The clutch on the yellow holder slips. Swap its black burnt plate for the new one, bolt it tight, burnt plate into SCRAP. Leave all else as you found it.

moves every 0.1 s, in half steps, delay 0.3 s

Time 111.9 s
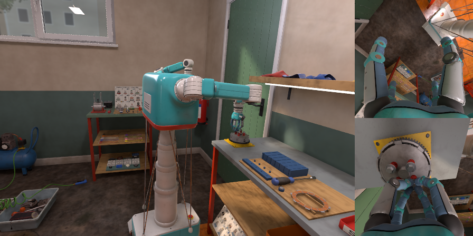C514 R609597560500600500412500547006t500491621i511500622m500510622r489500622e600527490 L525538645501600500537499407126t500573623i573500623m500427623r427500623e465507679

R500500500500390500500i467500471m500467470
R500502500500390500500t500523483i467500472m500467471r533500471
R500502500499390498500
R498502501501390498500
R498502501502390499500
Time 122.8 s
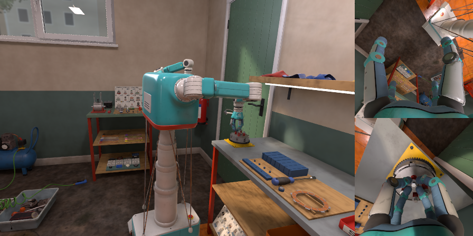C514 R609596559500600499600500494016t500485623i515500623m500515623r485500623e600524491 L526538646501600500537499407126t500573623i573500623m500427623r427500623e465507679

R500496500500608500500
R500498500500608500500
R498498499500608500500
R498496499500610500500
R499496498499608498500
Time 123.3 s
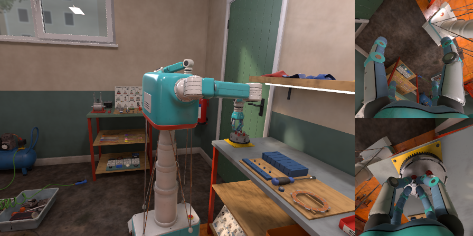C514 R609596560500600500546500411016t500486623i515500623m500515623r485500623e600525490 L526538646501600500537499407126t500573623i573500623m500427623r427500623e465507679

R499498498499608498500e501494502
R498498501500610500500
R498496501500610500500
R498498499500608500500
R498498499500608500500
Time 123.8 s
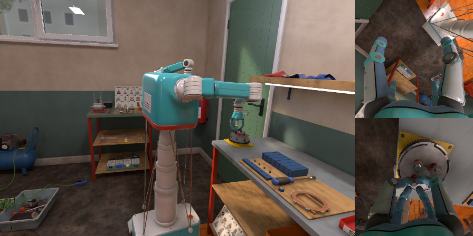C514 R609596560500600500446500416016t500486623i515500623m500515623r485500623e600524490 L526538646501600500537499407126t500573623i573500623m500427623r427500623e465508679

R500498500500608500500
R500498500500608500500
R498498501500608500500
R498496499500610500500
R498496499500608500500
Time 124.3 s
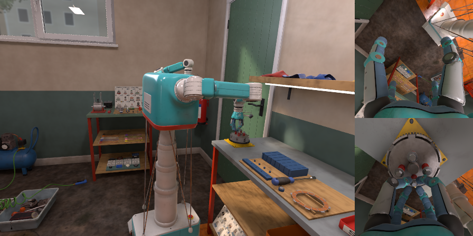C514 R609596560500600500401500513016t500486623i515500623m500515623r485500623e600525490 L526538646501600500537499407126t500573623i573500623m500427623r427500623e465508679

R499496498500608500500
R500498500500608500500
R498498501500602500500
R498498501500564500500
hold
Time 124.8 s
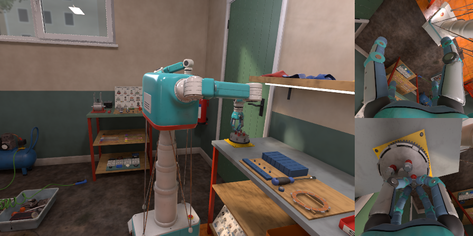C514 R609596559500600500452500587016t500486623i515500623m500515623r485500623e600525490 L526538646501600500537499407126t500573623i573500623m500427623r427500623e465508679

hold
hold
R498500499t500501499i499500499m500499499r502500499
R498504499499492498500t500510495i487500493m500487493r514500493
R499504498500454500500t500504500i497500500m500497500r503500500
R498500501500414500500t500504498i495500498m500495498r506500497
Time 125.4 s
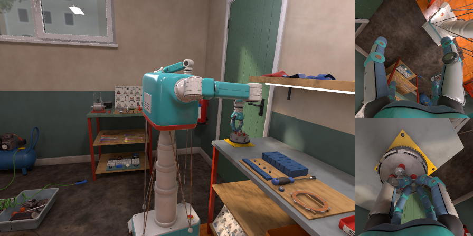C514 R609596560500600500478500597016t500486623i515500623m500515623r485500623e600525490 L526538646501600500537499407126t500573623i573500623m500427623r427500623e465508679

R498500501500394500500t500503498i494500497m500495497r506500497
R498500501500390500500t500506497i491500496m500491496r509500496
R498500501500390500500t500507497i490500495m500490495r511500495
R498500501500390500500t500508496i489500494r512500494
R498500501500390500500t500508496i488500494m500488494r513500493
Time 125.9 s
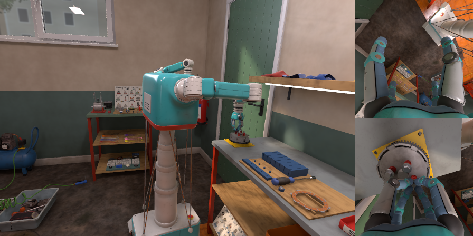C514 R609597559500600500417500556008t500489622i511500621m500511621r489500622e600525490 L526538645501600500537499407126t500573623i573500623m500427623r427500623e465508679

R500500500500390500500t500509495i486500493m500487493r514500492
R500500500500390500500t500510495i485500492m500486492r515500491
R498500501500390500500t500511494i484500491m500484491r517500490
R498502501500390500500t500511493i483500490m500483490r518500489
R498502501500390500500t500512493i482500489m500482489r519500488
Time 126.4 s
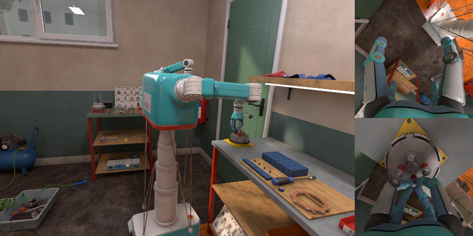C514 R609596559500600500406500467008t500490622i511500622m500511622r489500622e600525490 L525538645501600500537499407126t500573623i573500623m500427623r427500623e465508679

R498502501500390500500t500513492i481500488m500481488r520500487
R498502501501390502500t500514492i480500487m500480487r521500486
R498502501501390502500t500514491i478500486m500479486r522500485
R498502501502390499500t500515490i477500485m500478485r523500484
R498502501502390499500t500516490i476500484m500477484r524500483
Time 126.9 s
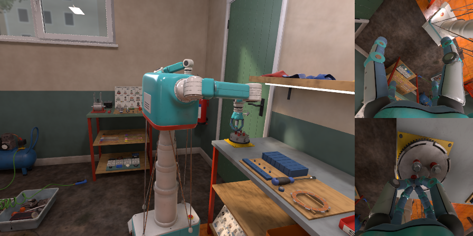C514 R609596559500600499480499402007t500490622i511500622m500511622r489500622e600525491 L525538645501600500537499407126t500573623i573500623m500427623r427500623e465508679

R498502501501390502500t500517489i475500483m500476483r525500482
R498502501501390502500t500517488i475500481m500475481r526500480
R498502501500390500500t500518487i474500480m500474480r527500479
R498502501500388500500t500519487i473500479m500473479r528500478
R498502501501390502500t500519486i472500478m500472478r529500477
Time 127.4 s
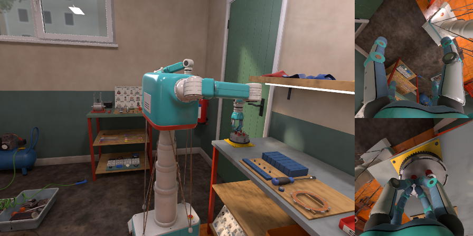C514 R609596559500600499580500441007t500490622i511500622m500511622r489500622e600525491 L525538645501600500537499407126t500573623i573500623m500427623r427500623e465508679

R498502499501390502500t500520486i471500477m500471477r530500476
R498502499501390502500t500521485i470500476m500470476r531500475
R498502499501390502500i469500475m500469475r532500474
R498502499500392500500
R498502499500390500500
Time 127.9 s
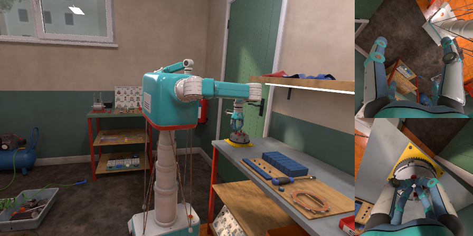C514 R609596559501600500595500530007t500491622i511500622m500511622r489500622e600525490 L526538645501600500537499407126t500573623i573500623m500427623r427500623e465508679

R498502501499396502500
R498502501499436502500
hold
R498502499500496500500i470500476m500470476r531500475
hold
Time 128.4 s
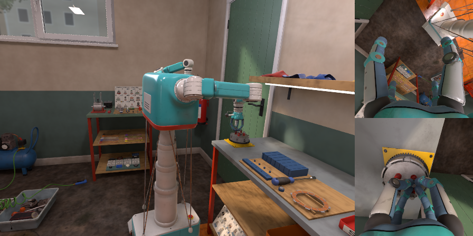C514 R609596560500600500530500595006t500491622i511500622m500511622r489500622e600525490 L525538645501600500537499407126t500573623i573500623m500427623r427500623e465508679

hold
R498500499t500520486i471500477m500471477r530500476
R499498498t500514490i477500484m500477484r524500483
R499496498t500504498i491500495m500491495r509500495
R498494499498508501500t500496501i503500500m500503500r498500500
R498494501498546501500t500495501i504500501m500504501r496500501
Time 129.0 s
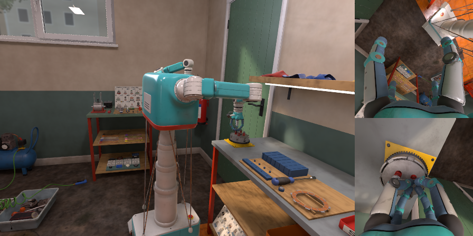C514 R609596560501600500526499597006t500491622i511500622m500511622r489500622e600525490 L526538645501600500537499407126t500573623i573500623m500427623r427500623e465508679

R498494501500586500500t500495501i505500501m500505501r496500501
R498496501500604500500t500497501e499494498
R499498498500608500500t500499501i501500501m500501501
R500498500500608500500
R498498499500608500500t500501500
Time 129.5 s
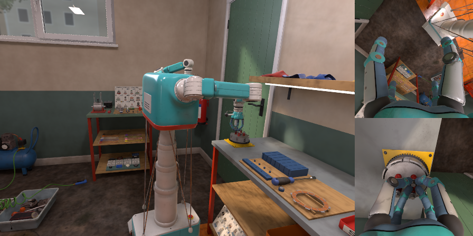C514 R609596560500600500565500576016t500485623i514500623m500514623r486500623e600524491 L526538646501600500537499407126t500573623i573500623m500427623r427500623e465508679

R498496499500608500500
R499496498500610500500
R500498500500610500500
R498498501499608498500
R498498499499608498500
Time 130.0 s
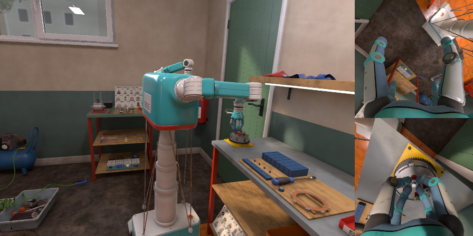C514 R609596559499600499596500473016t500485623i515500623m500515623r485500623e600524491 L526538646501600500537499407126t500573623i573500623m500427623r427500623e465508679

R498496499500608500500
R498496499502610499500
R500498500500608500500
R500498500500608500500
R498498501500608500500e500492500
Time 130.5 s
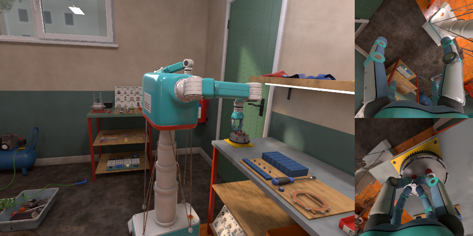C514 R609596559499600500536500407016t500485623i515500623m500515623r485500623e600524490 L526538646501600500537499407126t500573623i573500623m500427623r427500623e465508679

R498498499499608498500
R498496499499610498500
R500496500500608500500
R500496500500608500500
R498498499500608500500
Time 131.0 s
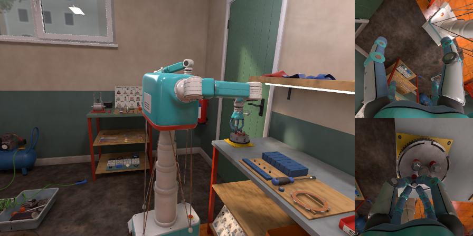C514 R609596559500600500430500429016t500485623i515500623m500515623r485500623e600523490 L526538646501600500537499407126t500573623i573500623m500427623r427500623e465508679

R498498499500608500500
R500498500500608500500
R500498500500610500500
R498498501500610500500
R498496499500608500500
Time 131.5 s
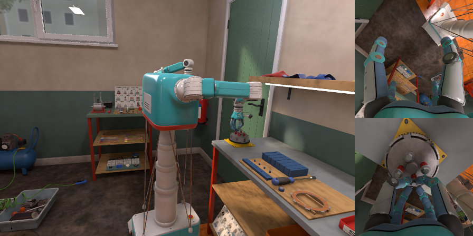C514 R609596559500600500403500523016t500485623i515500623m500515623r485500623e600524490 L526538645501600500537499407126t500573623i573500623m500427623r427500623e465508679

R498496499500608500500
R500496500500602500500
R500498500500562500500
R498498501500522500500
R498498499
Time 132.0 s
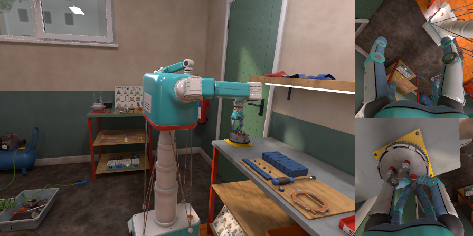C514 R609596560500600500469500595016t500485623i515500623m500515623r485500623e600524490 L526538645501600500537499407126t500573623i573500623m500427623r427500623e465508679

hold
Rt500504500i496500500m500496500r504500500
R500502500t500509496i488500494m500488494r512500494
R500504500500492500500t500503500i497500500m500496500r503500500
R498502499500454500500t500509495i487500493m500487493r512500493
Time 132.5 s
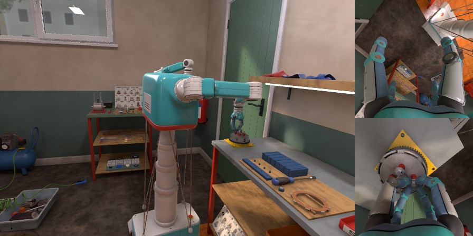C514 R609596560500600500478500598015t500486623i514500623m500514624r485500623e600524490 L526538646501600500537499407126t500573623i573500623m500427623r427500623e465508679

R498502499500412500500t500515490i478500485m500479486r521500486
R499502498500394500500t500517488i475500482m500477483r524500483
R499502498500390500500t500515490i477500484m500478484r522500485
R500502500499390498500
R500502500499390498500t500516490i476500483m500476483r524500483
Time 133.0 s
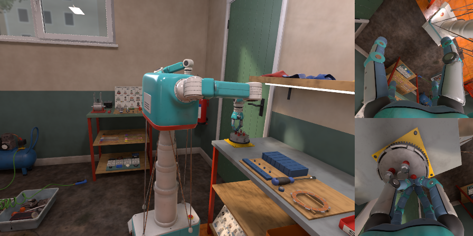C514 R609596560500600500431500572006t500490622i511500622m500510622r489500622e600524490 L525538645501600500537499407126t500573623i573500623m500427623r427500623e465508679

R500502500500390500500i475500483
R500502500500390500500i475500482m500476482
R500502500500390500500
R500502500500390500500
R500502500502388499500i475500483m500476483
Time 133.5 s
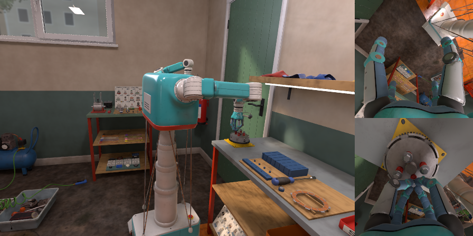C514 R609596559499600500403499477006t500490622i511500622m500510622r489500622e600524490 L525538645501600500537499407126t500573623i573500623m500427623r427500623e465508679

R498502501502390499500
R498502501502390499500
R498502501502388499500
R498502501502390499500
R498504501500390500500
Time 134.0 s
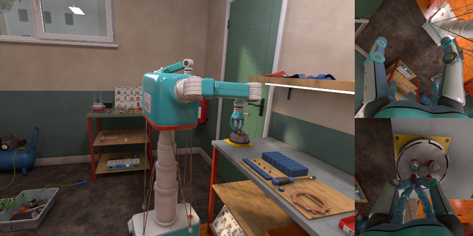C514 R609596559500600500480500402006t500490622i511500622m500510622r489500622e600525490 L525538645501600500537499407126t500573623i573500623m500427623r427500623e465508679

R498504501501390502500
R496504501501388502500
R496504501501388502500t500515490i476500483m500477483r523500484
R496504501501390502500
R496504501501390502500
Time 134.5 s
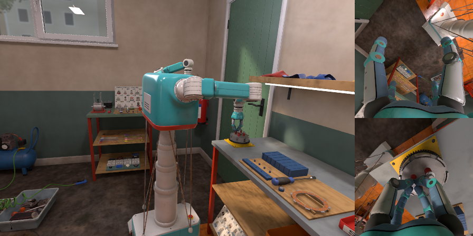C514 R609596559500600500567499426006t500490622i511500623m500510622r489500622e600525490 L525538645501600500537499407126t500573623i573500623m500427623r427500623e465508679

R496504501501390502500
R496504499501390502500t500516489i475500482m500476482r524500483
R496504499501390502500
R496504499500390500500
R498504499498388501500
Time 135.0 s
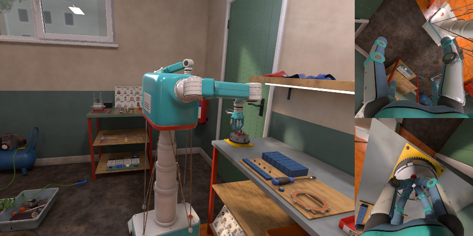C514 R609596560500600500596500529006t500490622i511500622m500510622r489500622e600525490 L525538645501600500537499407126t500573623i573500623m500427623r427500623e465508679

R498504499498388501500
R498504499499398502500
R498504499499436502500
hold
R498504499500496500500
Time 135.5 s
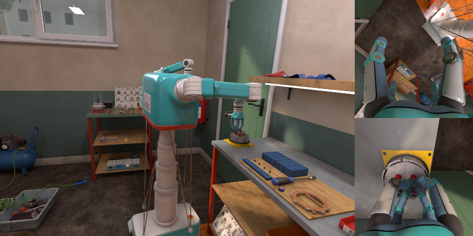C514 R609596560500600500536500593006t500490622i511500622m500510622r489500622e600525490 L525538645501600500537499407126t500573623i573500623m500427623r427500623e465508679

hold
Rt500517489i474500481m500475481r525500482
Ri475500482m500475482
R499500498t500512493i481500487m500481487r519500488
R499498498t500502498i493500496m500494496r507500496
R498496499t500496501i503500500m500504500r497500500
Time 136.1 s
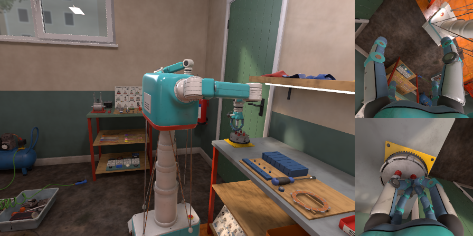C514 R609596560500600500526500597006t500490622i511500622m500510622r489500622e600525490 L525538645501600500537499407126t500573623i573500623m500427623r427500623e465508679

R498494499500506500500t500495501i504500501m500505501r496500501
R498494499500542500500t500495501i505500501m500506501r496500501e500492500
R498496501500580500500t500497501i503500501m500503501
R498498501500596500500t500500501
R499498498500600500500t500501500
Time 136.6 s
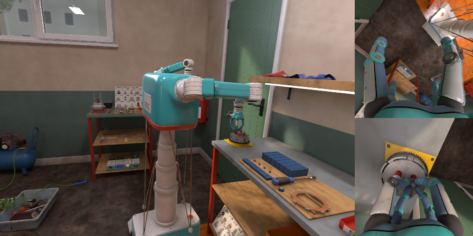C514 R609595559500600500539500592015t500485623i514500623m500514623r486500623e600524490 L526538646501600500537499407126t500573623i573500623m500427623r427500623e465508679

R499496498500600500500
R498498499500600500500
R498498501500600500500
R500498500500600500500
R499496498500600500500
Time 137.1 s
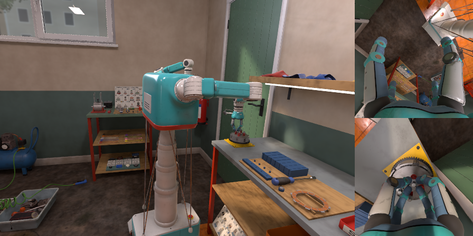C514 R609595559500600500597500523016t500486623i515500623m500515623r485500623e600524490 L526538645501600500537499407126t500573623i573500623m500427623r427500623e465508679

R498498499500602500500
R498498499500600500500
R498498501500600500500e499494498
R498496501500600500500
R500496500499600498500
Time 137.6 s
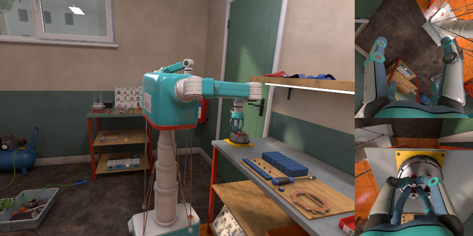C514 R609596559500600500575500433016t500486623i515500623m500515623r485500623e600524490 L526538646501600500537499407126t500573623i573500623m500427623r427500623e465508679

R499498498499600498500
R498498499500600500500
R498496499502600499500
R500496500500602500500
R500498500500600500500
